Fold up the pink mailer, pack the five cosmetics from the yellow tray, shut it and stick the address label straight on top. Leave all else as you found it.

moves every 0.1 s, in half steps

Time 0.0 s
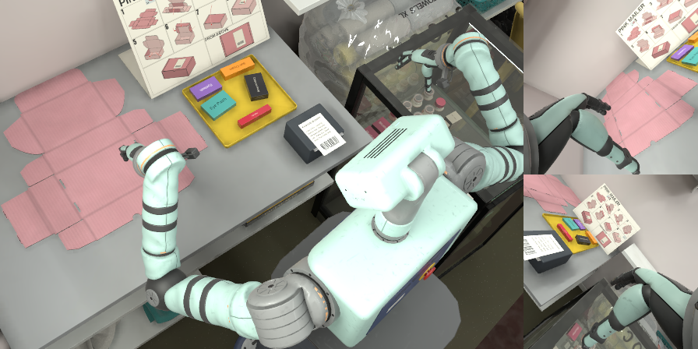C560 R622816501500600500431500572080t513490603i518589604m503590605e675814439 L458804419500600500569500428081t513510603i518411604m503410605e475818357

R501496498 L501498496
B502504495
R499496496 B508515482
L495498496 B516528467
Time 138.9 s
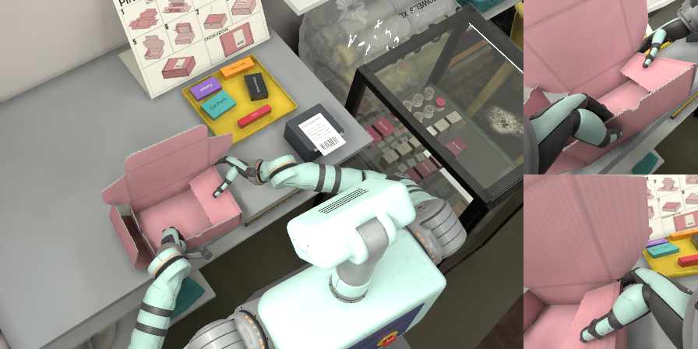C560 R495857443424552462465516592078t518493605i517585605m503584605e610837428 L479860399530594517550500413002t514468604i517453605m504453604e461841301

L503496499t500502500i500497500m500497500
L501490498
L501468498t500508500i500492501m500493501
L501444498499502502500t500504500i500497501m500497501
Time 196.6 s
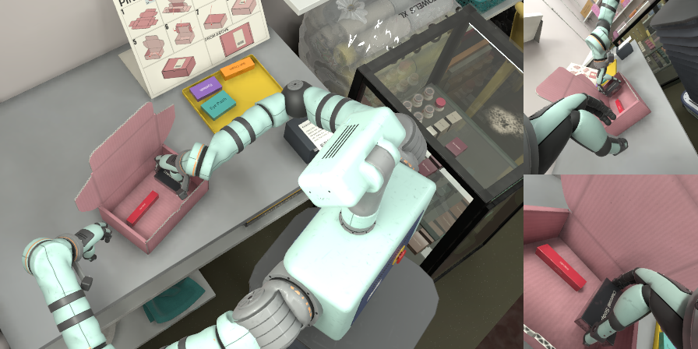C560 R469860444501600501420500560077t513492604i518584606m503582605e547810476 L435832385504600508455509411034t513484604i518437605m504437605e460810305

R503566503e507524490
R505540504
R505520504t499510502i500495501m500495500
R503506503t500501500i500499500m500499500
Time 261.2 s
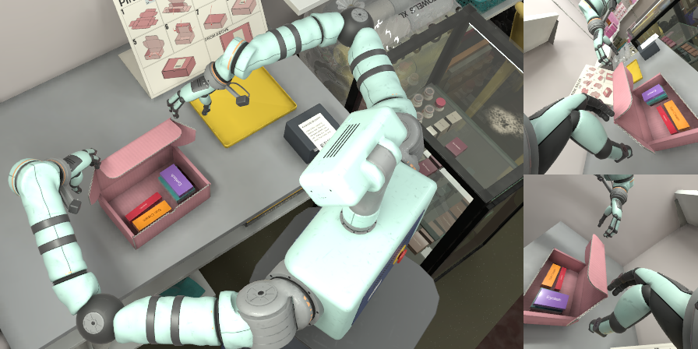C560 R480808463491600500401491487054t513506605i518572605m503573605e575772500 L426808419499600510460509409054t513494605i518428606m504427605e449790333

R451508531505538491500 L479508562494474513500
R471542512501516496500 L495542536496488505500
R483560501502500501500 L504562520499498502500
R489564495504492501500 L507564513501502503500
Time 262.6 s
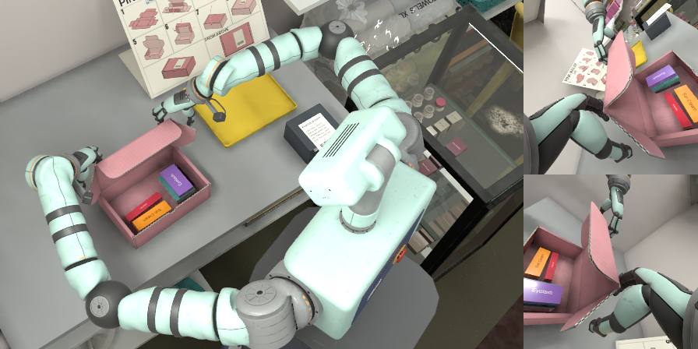C560 R472825466494600503400494492054t513506605i518572605m503573605e565780497 L425825428495600507465505407054t513494605i518428606m504427605e451797341

hold
R503498499
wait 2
R502498494500504500500 L507498498501492498500
R503498490497510501500 L514498496501480496500
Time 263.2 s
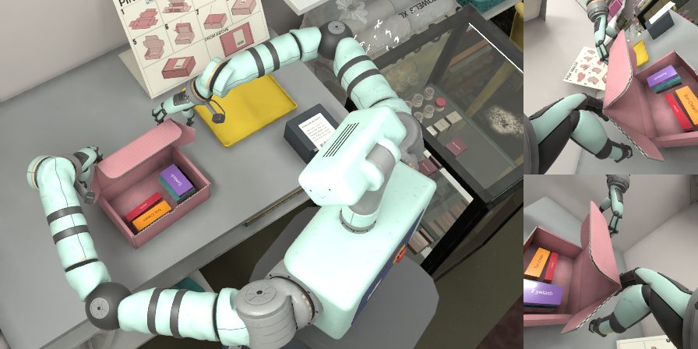C560 R471825465494600503400494494054t513506605i518572605m503573605e565780497 L425825428495600507467505406054t513494605i518428606m504427605e451797341

R502496486497518501500 L519498493502468494500
R502496482497526503500 L523498493501460490500
R500498481496530505500 L525498495504458489500
R498500480494532505500 L523500499505460491500
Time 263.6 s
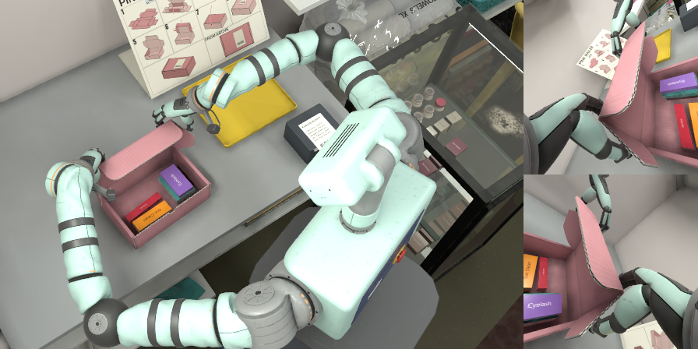C560 R471825462492600501402491515055t512505605i518572605m503573605e563780496 L430825427500600508499508400054t512494605i518428606m504427605e451798333

R496498480494528505500t500501500 L524498503506470494500
R494498479498522508500 L524498505506480495500
R493498481500514506500 L521498507505486497500
R494498486501508504500 L517498505504492499500t502499500
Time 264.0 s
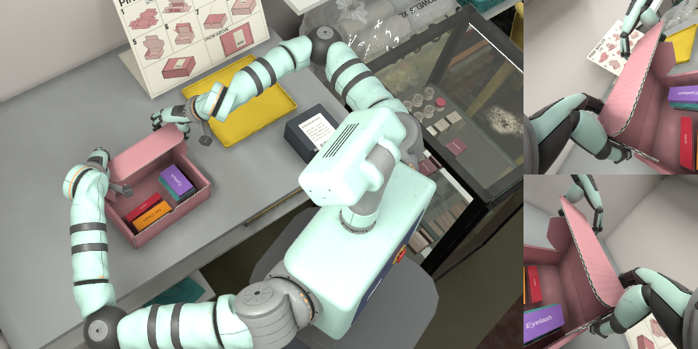C560 R469826458488599501405488529055t511505605i518572605m503573605e559781494 L434826428501599513514512402055t511495604i518428606m504427605e451800330

R497498489t502502499 L514498502502496501500t503499500
R502498494500502500500t503502499
Rt504503500 Lt504498500
Rt505503500 Lt505497500
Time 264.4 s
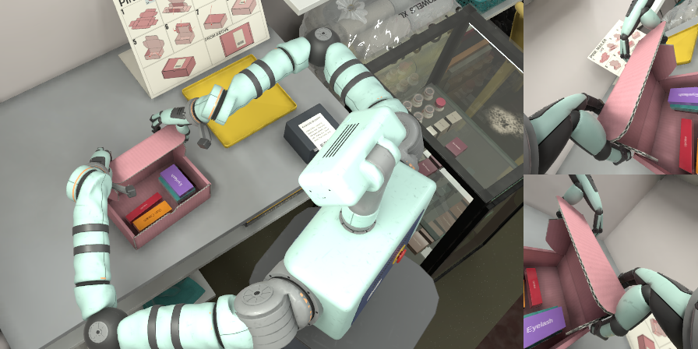C560 R469826457487599501406487530055t510505604i518572605m503573605e558782493 L435826428501599513515513402055t510495604i518428606m504427605e452800329

Rt505503501
Rt505503501 Lt506497500
Rt505503501
L504496499501498503500
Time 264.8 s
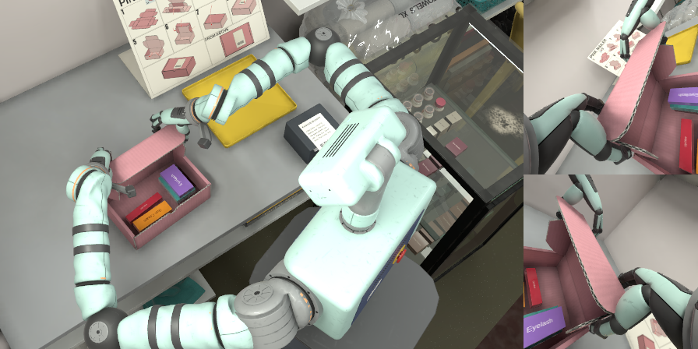C560 R469826457487599501406487530055t512505604i518572605m503573605e558782493 L435826428501599514515513402054t512495604i518428606m504427605e452800329

R504500493505500506500t505504500 L508500496505498504500t506497501
R510504486507500511500 L514504490511500505500
R519508479512500516500 L520508481519502508500e516538461
R525512474516498522500t505503501 L525512474526502512500
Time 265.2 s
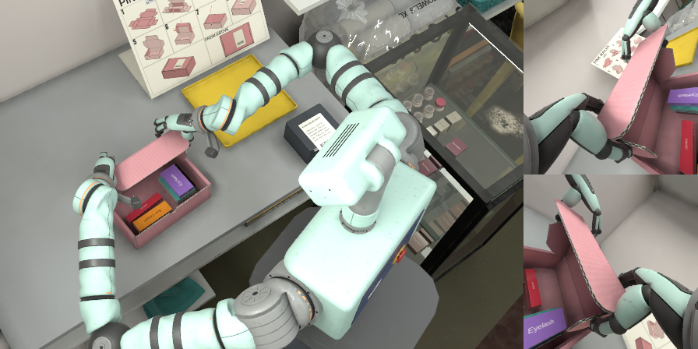C560 R471827454477597508407476528053t513507604i518572605m503573605e559785494 L438827425497597525514525404054t514494604i518428606m504427605e453804323

R527516473517498526500t504502501 L525516472527502513500
R527520475517498526500 L523520472529502513500
R528522477517496526500t503501500e514546496 L521522473529504513500t503498500
R528526477519494527500t502500500e516548495 L519524472529506513500t502499500
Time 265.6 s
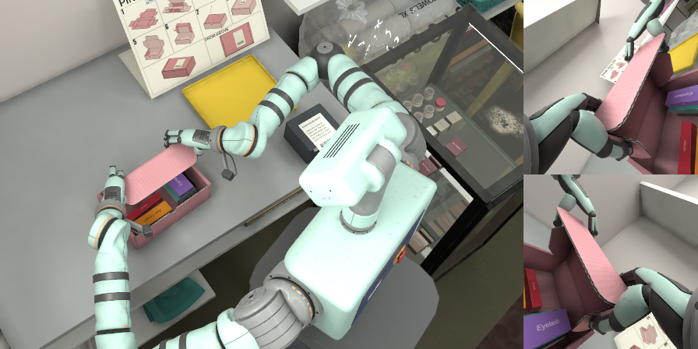C560 R476831449457589519414454521052t515508605i518574605m503573605e563794493 L442831420488588545508546412053t515493605i518428606m504427605e461815310

R525526479519494527500e519552493 L517528474529506515500t501499500
R525528480517494526500t500499500e519550493 L516528476527506515500i500500499
R524530484516492524500i500498500 L515528478526508512500t500500501
R521528488514492521500t500499500 L512526481524508512500t499500500
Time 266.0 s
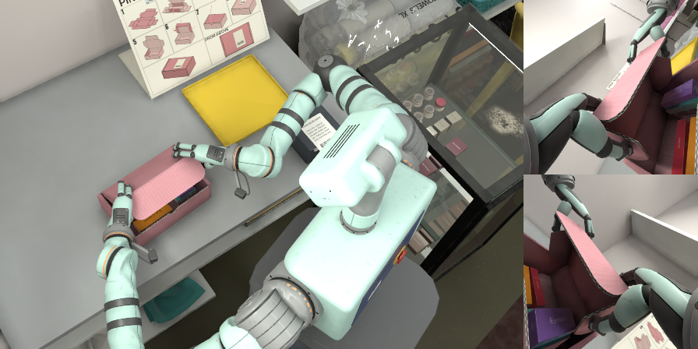C560 R480837446441576526423437510054t514507605i518574605m503573605e567804492 L445837415484576563498563422054t515493605i518427605m504427605e469821301

R516522490512494516500t500499500i500497500 L507520485519506508500t499500500e509496478
R511516493509496511500 L505514491513504506500e509504490
R508508496505498506500t499500500i500496500 L504508495507502504500e506504495
R504502499501498503500 Le502502501
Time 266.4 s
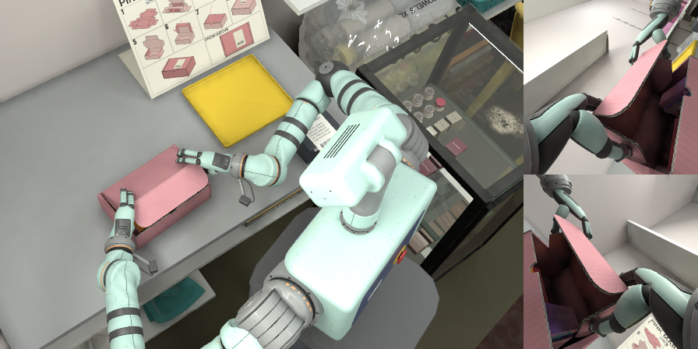C560 R482840445435570529428431505055t513506605i518574605m503573605e569809491 L445840413482570569493569428054t513494605i518427605m504427605e471821297

Lt500500499
hold
hold
Ri501496500 Lt500499500
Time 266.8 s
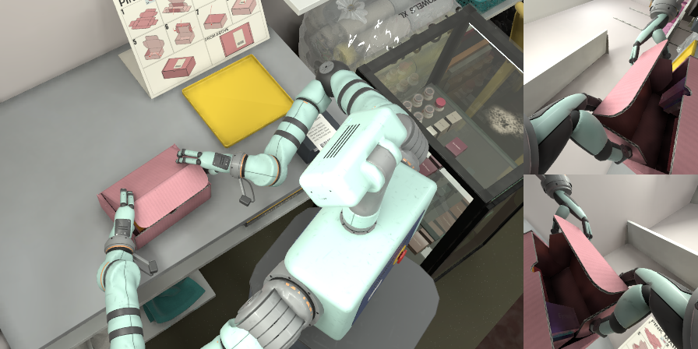C560 R482840445435570528428431504055t512506605i518574605m503573605e569809491 L445840413482570569493569428055t513495604i518427605m504427605e471821297

hold
Rt501501499
Ri500495500 Lt500498501
hold
Ri500495501
hold
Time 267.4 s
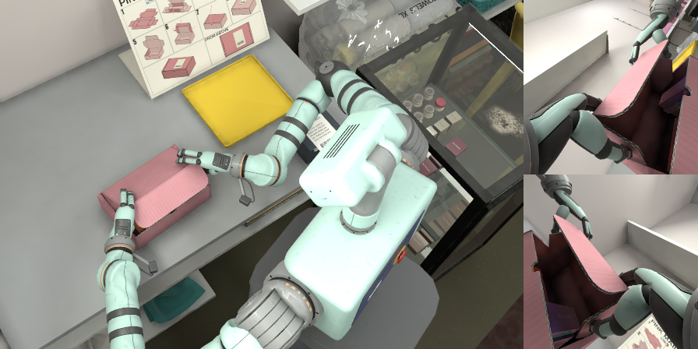C560 R481840445435570528428431504055t512505604i518573605m503573605e569809491 L445840413482570569493569428055t512495605i518427605m504427605e471821297

R508484502t501496501i500501501m500505500 Lt501498500
R516460509t501494501i499503501m500506500
R517434512498500499500i499504500m500505500e511460520 L504496501t501498500
R515412505497500497500t500492500i500509499m500507500e500446519 L504496501i500501501
